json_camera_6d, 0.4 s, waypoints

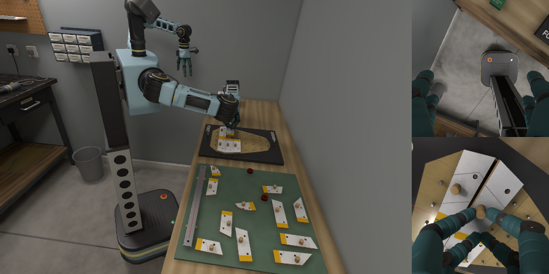R 140 -61 1230, 1 91 41, 92 -18 36, 9, tips 19 -12 131, 19 14 131, -19 6 131, -19 -6 131. L -132 -402 1341, -5 84 53, 40 51 -76, 112, tips 19 66 131, 19 -66 131, -19 -66 131, -19 66 131. Base. Camera 678, 5 -84 -54
{"right": {"position": [0.140, -0.061, 1.230], "rotation": [-0.398, -0.373, 0.838, 0.917, -0.176, 0.358], "gripper": 0.009, "thumb": [0.019, -0.012, 0.131], "index": [0.019, 0.014, 0.131], "middle": [-0.019, 0.006, 0.131], "ring": [-0.019, -0.006, 0.131]}, "left": {"position": [-0.132, -0.402, 1.341], "rotation": [0.913, -0.178, 0.366, 0.405, 0.507, -0.761], "gripper": 0.112, "thumb": [0.019, 0.066, 0.131], "index": [0.019, -0.066, 0.131], "middle": [-0.019, -0.066, 0.131], "ring": [-0.019, 0.066, 0.131]}, "base": [0.000, 0.000, 0.000]}

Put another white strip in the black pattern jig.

{"right": {"position": [0.138, -0.047, 1.241], "rotation": [-0.397, -0.337, 0.854, 0.917, -0.180, 0.355], "gripper": 0.000, "thumb": [0.019, -0.009, 0.130], "index": [0.019, 0.009, 0.129], "middle": [-0.019, 0.001, 0.129], "ring": [-0.019, -0.001, 0.129]}, "left": {"position": [-0.132, -0.402, 1.341], "rotation": [0.913, -0.179, 0.366, 0.404, 0.508, -0.761], "gripper": 0.112, "thumb": [0.019, 0.066, 0.131], "index": [0.019, -0.066, 0.131], "middle": [-0.019, -0.066, 0.131], "ring": [-0.019, 0.066, 0.131]}, "base": [0.000, 0.000, 0.000]}
